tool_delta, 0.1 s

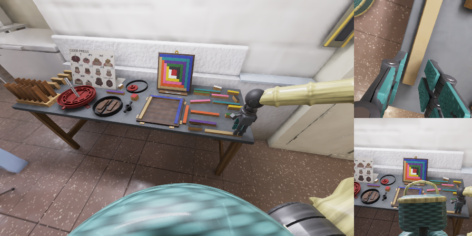R 353 583 448, 0 100 0, 17 0 99, 30. Base. Camera 1347, 0 73 68, 100 0 0

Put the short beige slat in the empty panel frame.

R498501518500500500500 B500500500
